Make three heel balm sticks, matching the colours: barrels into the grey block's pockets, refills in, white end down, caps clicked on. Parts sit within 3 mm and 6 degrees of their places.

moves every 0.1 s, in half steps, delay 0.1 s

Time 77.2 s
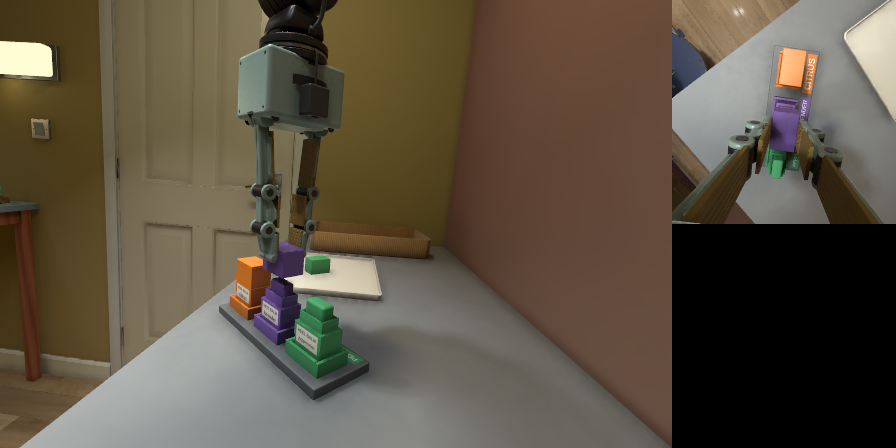C508 R486523361500600500575500567034e432345312

R502528500
R502536502
R500532500
R500528500
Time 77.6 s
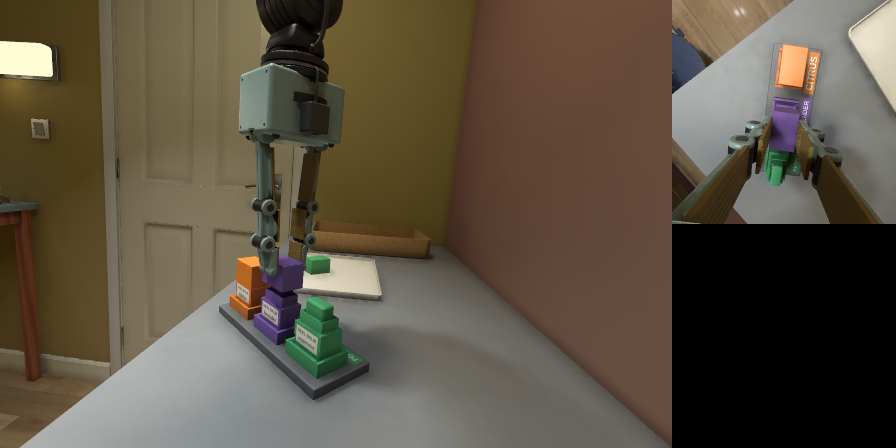C508 R486529362500600500575500567034e435349316

R500526500
R500520500
R500516500
hold
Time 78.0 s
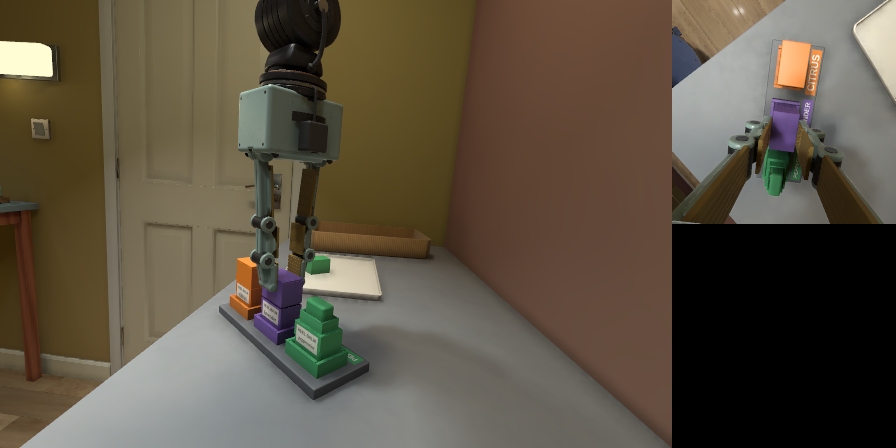C508 R486534362500600500575500567034e437351317

hold
R500504500500500500510
R500498500500500500508
R500478500
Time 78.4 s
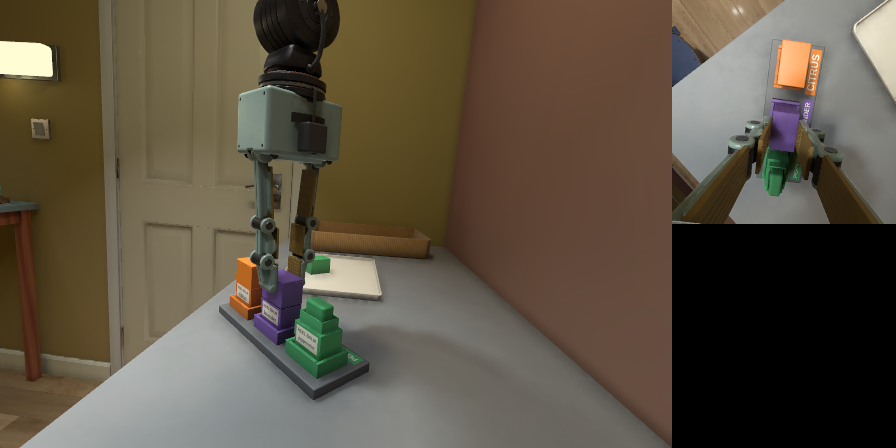C508 R486534362500600501575500567042e437351317

R500460500500500500471
R498468500
R500490500
hold
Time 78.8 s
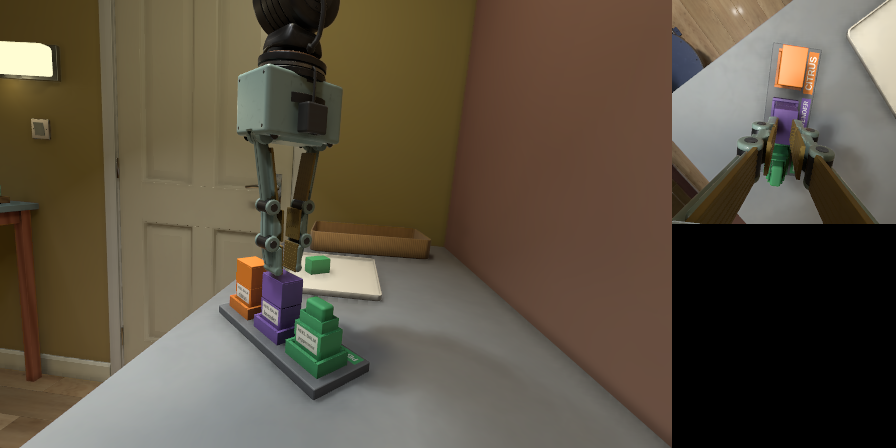C508 R486528362500600501575499567013e434348315

R500502500
R500514500
R500526500
R500530500
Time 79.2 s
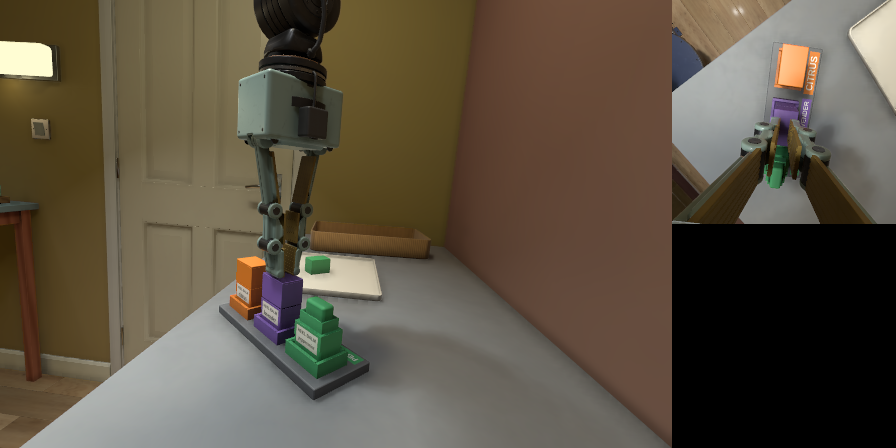C508 R486530361500600500575500567013e435349316

R500532500
R502536500
R502532500
R500512500
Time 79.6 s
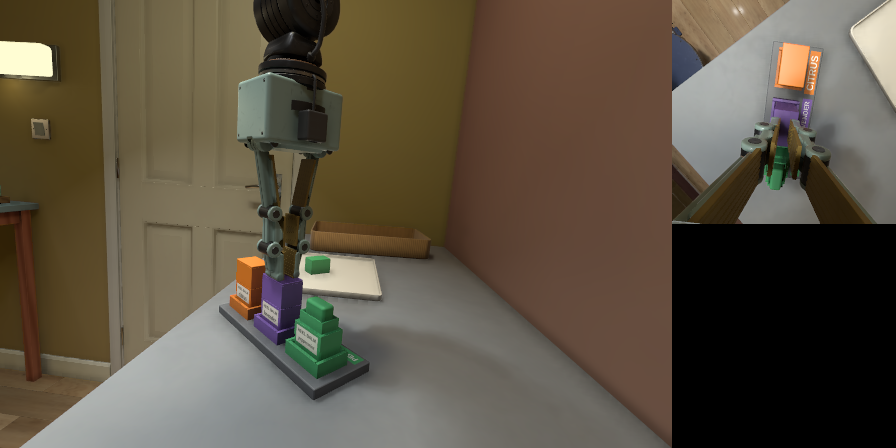C508 R486530361500600500575500567013e436349316

R500492500500500500533
R500488500
hold
hold
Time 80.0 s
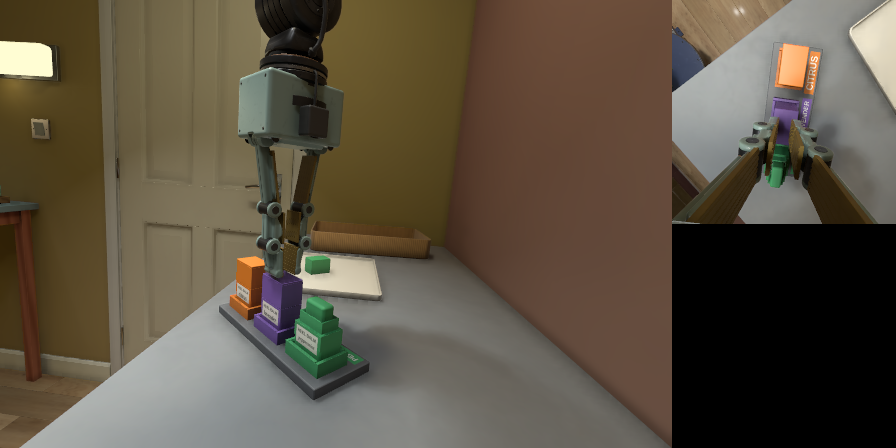C508 R486529361500600500575500567031e435348315

hold
R500498500
R500502500
R500514500
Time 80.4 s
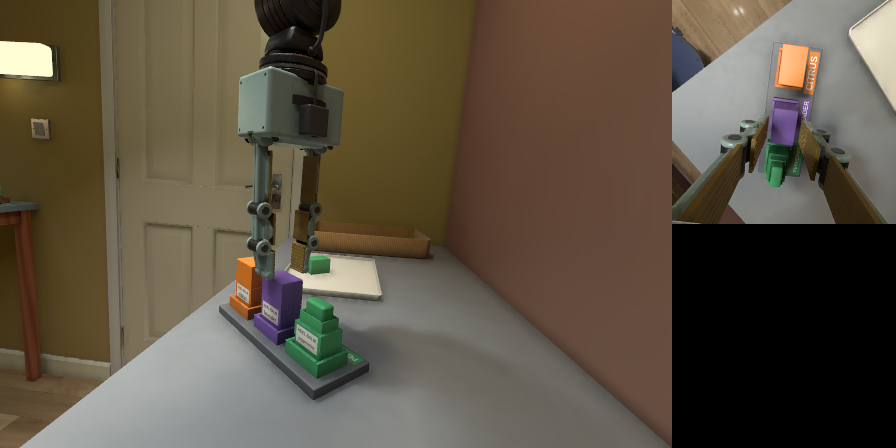C508 R486529361500600500575500567046e435348315

R500526500500500500478
R500524502
R500510500
R500502500
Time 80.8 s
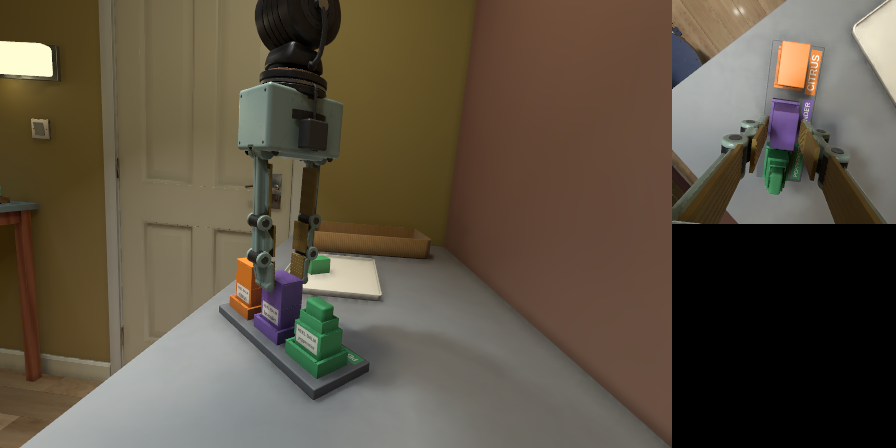C508 R486533362500600500575500567035e437350317

hold
R500500500
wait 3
R500492500
R500486500
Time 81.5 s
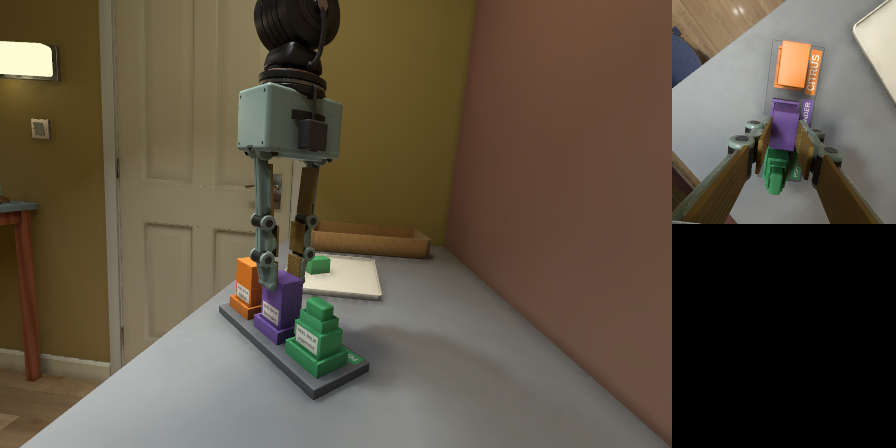C508 R486533361500600500575500567034e437350317

hold
hold
R500500500
R500498500
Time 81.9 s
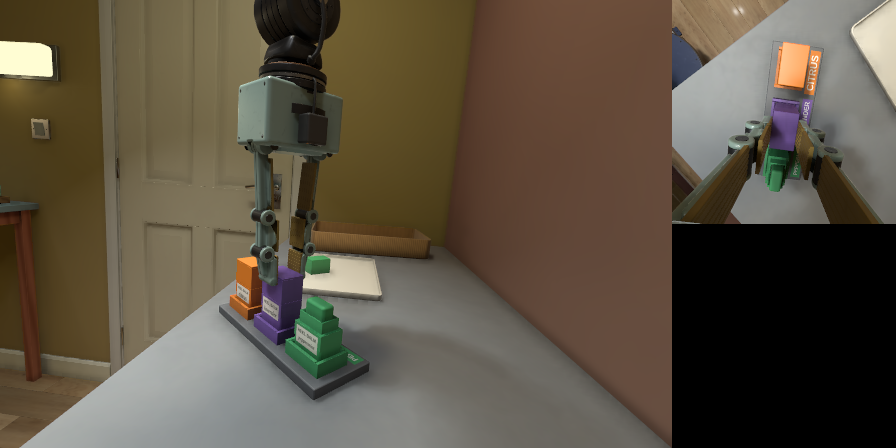C508 R486531361500600500575500567034e436350316

hold
hold
R500506500
R500514500500500500517
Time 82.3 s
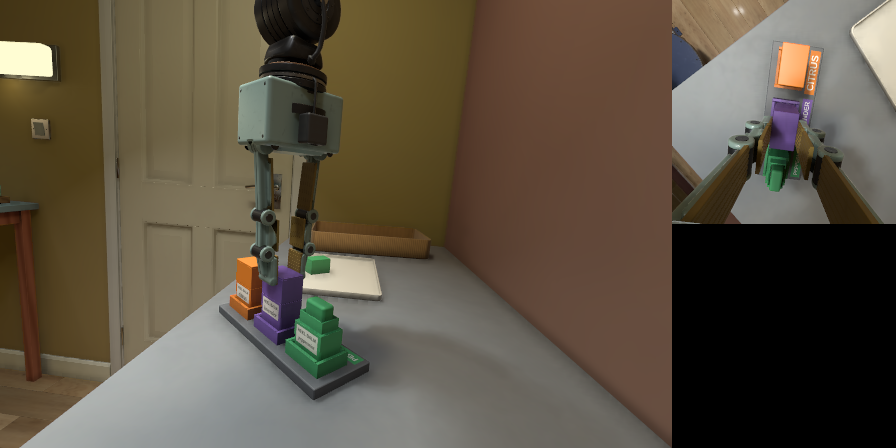C508 R486531361500600500575500567034e436350316

hold
hold
hold
R500498500
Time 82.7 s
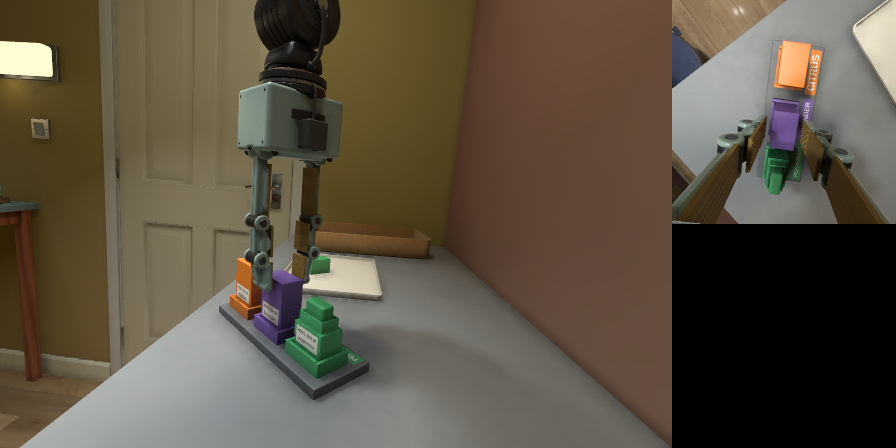C508 R486533361500600500575500567052e437350317

R500482502500496500500
R500462508500490500500
R503454530500480500500
R507460556500470500500
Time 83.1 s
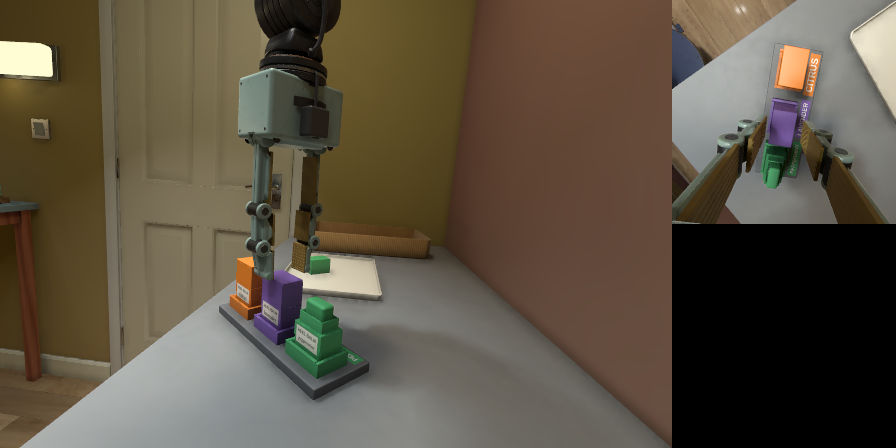C508 R486526364500600501569499572052e433348315

R508478574498464500500
R508492582500462500500
R510504584500464500500
R510508584502464500500
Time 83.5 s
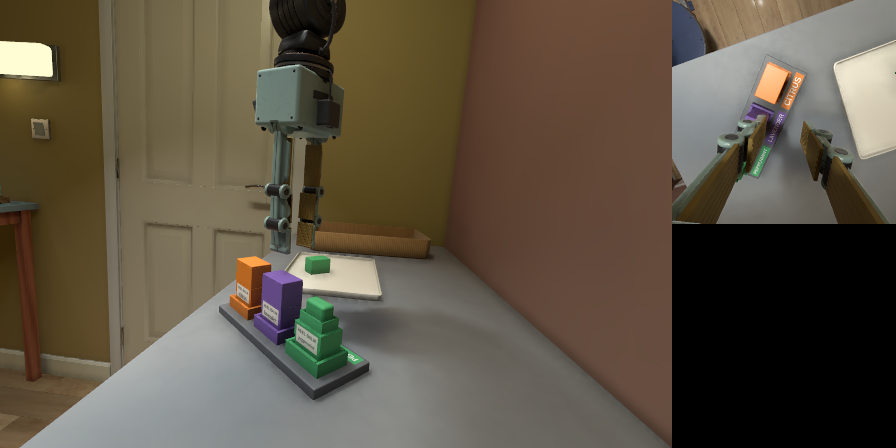C508 R488523381500600499548501588052e433352324

R508508584502464500500
R508508584502464500500
R508508582504464500500
R510510582504464498500
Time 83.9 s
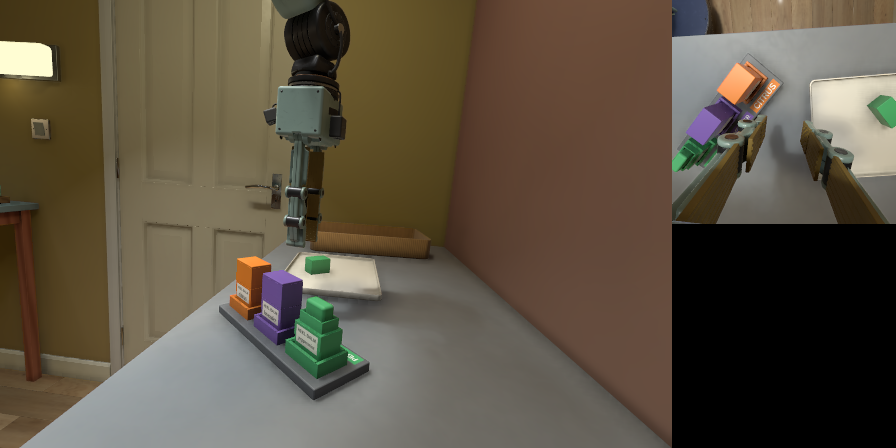C508 R490525398499600498522502598052e434360334

R510510582504464498500
R508510584504464500500
R508508582504466500500
R510510582504466498500
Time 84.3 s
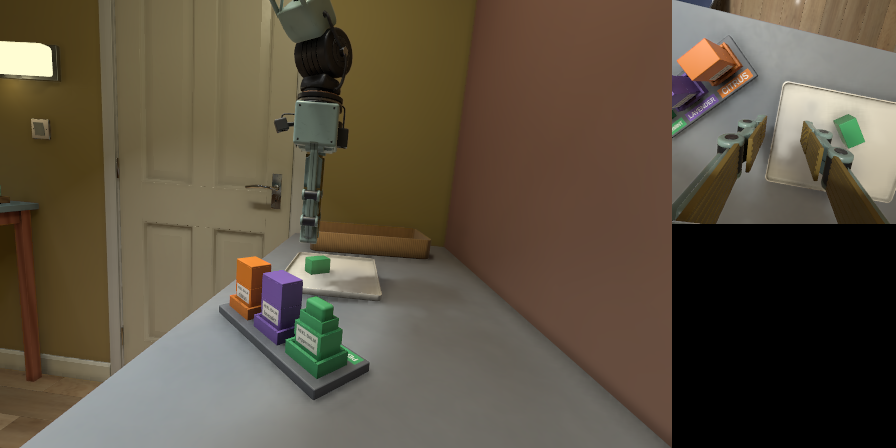C508 R492526416499600499496501600052e436369344

R508510582504464498500
R508514582502464498500
R510518580504464498500
R508526578504464500500
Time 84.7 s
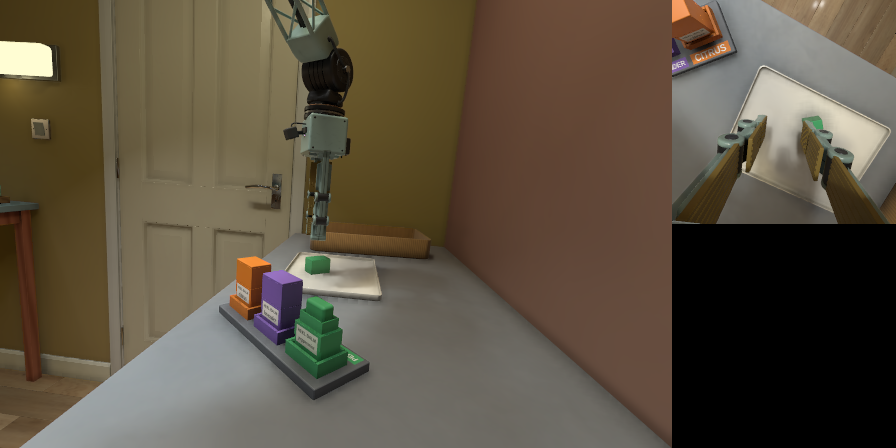C508 R494529434500600498469501595052e437379355

R506538568504466500500
R507550556504468498500
R505548532504478498500
R502538512504488498500
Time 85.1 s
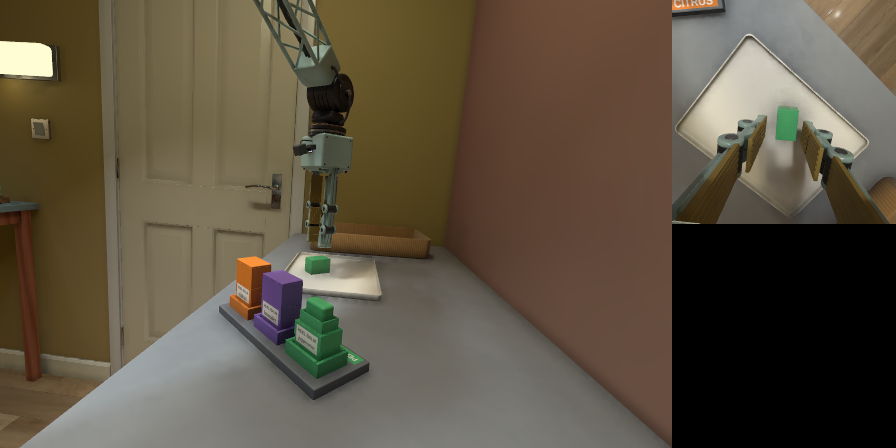C508 R496538445499600498448501586052e439392364

R500520502
hold
hold
hold
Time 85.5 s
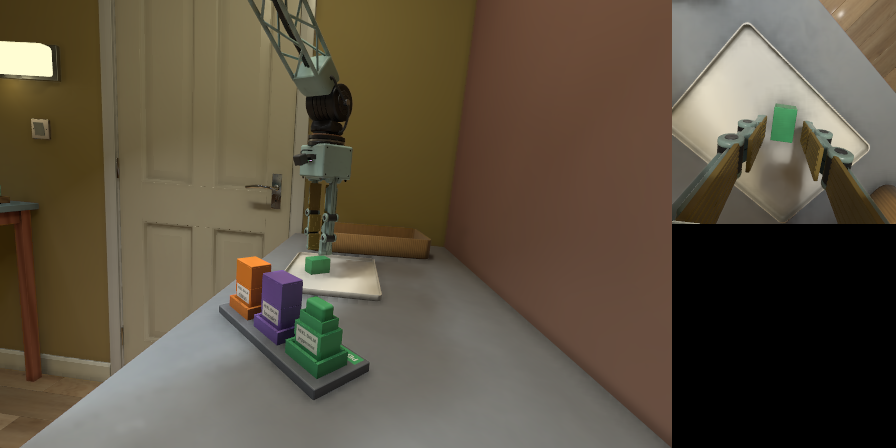C508 R496541446500600500447500585052e440392364

R500512498
R500524498
R500532500
R500530500
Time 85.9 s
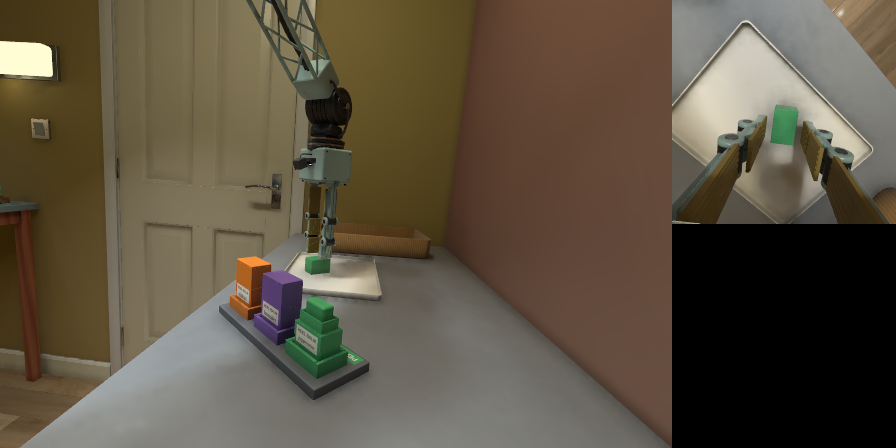C508 R496545445500600500447500585052e440394365

R500522500
R500514500500500500473
R500508500
hold
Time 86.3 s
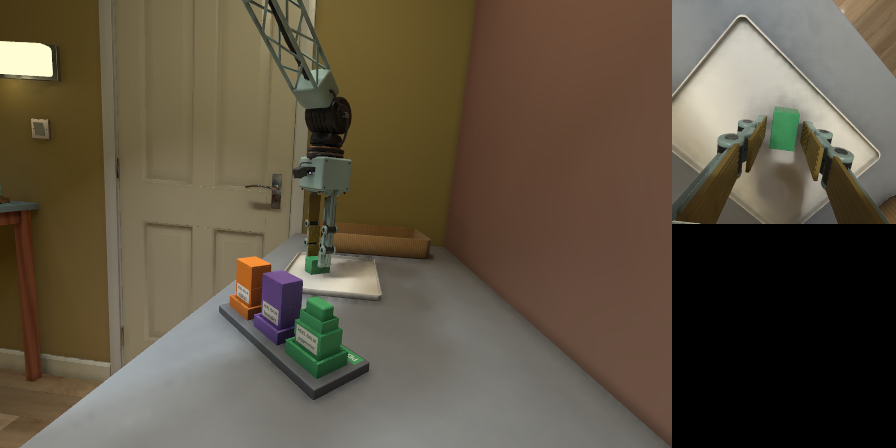C508 R496548446500600500447500585051e441396366

R500502500
R500500500
hold
hold
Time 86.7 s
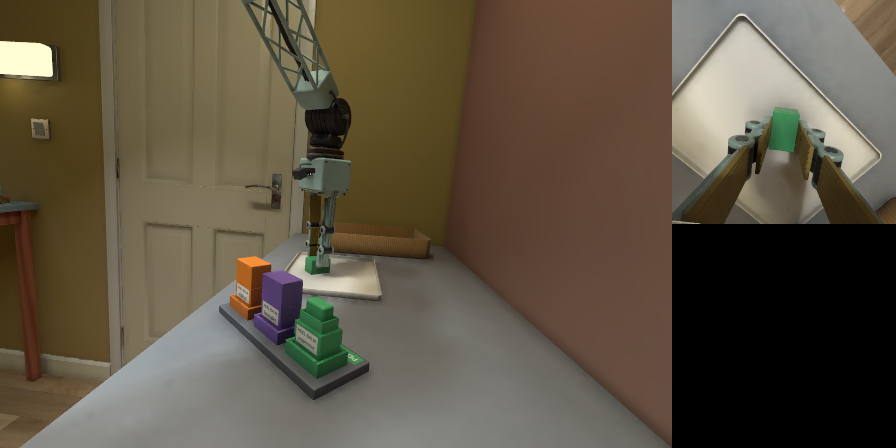C508 R496549445500600500447500585034e441396366

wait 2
R500480498500502500500
R500456494500508500500
R501434474500520500500
R503430452500530500500
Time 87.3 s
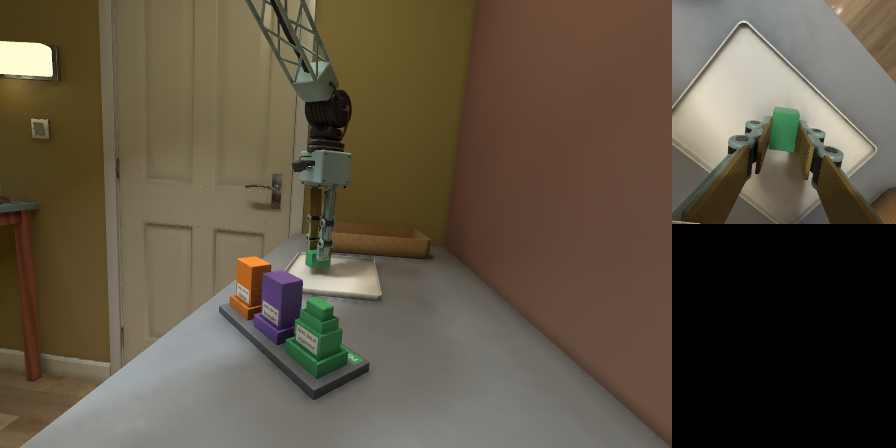C508 R496542444500600500451500587034e440393364

R504438428500536502500
R506452412498536502500
R506468404498536502500
R506474402496536502500
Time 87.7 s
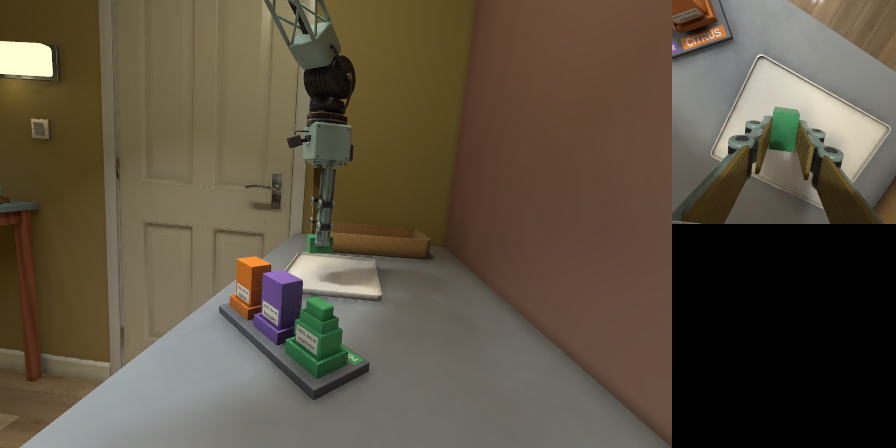C508 R497530426501600502478498598034e438375349

R506478400496538502500
R506482402496536502500
R506484400496536502500
R506482400496536502500
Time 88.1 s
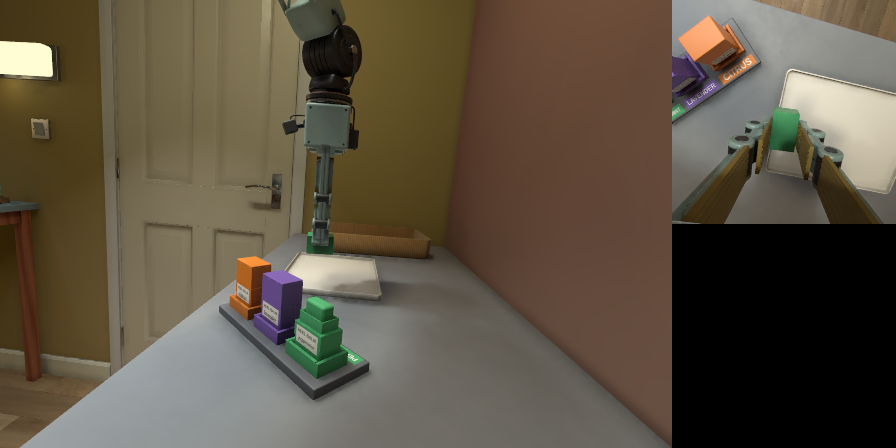C508 R498526405501600502505498600034e438364336

R506484400496536502500
R506482398496538502500
R506482400496536502500
R506482400496536502500
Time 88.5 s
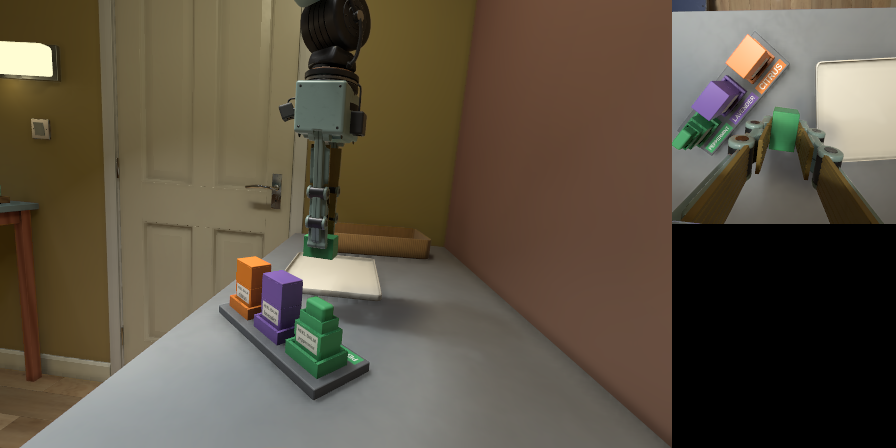C508 R499522383500600502533498595034e438354323

R506484400496536502500
R506484400496536502500
R506484400496536502500
R506486402496536502500
